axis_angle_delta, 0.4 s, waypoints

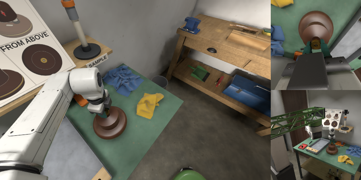R 760 117 164, 0 -1 -100, -66 75 -1, 33. Base. Head -40 53. Camera 499 148 632, 46 -38 -80, -64 -77 0

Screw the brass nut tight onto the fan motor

position: 0.0 0.0 0.0; rotation: 0.01 -0.01 -1.00 16.4; gripper: 1.5
base: 0.0 0.1 0.0
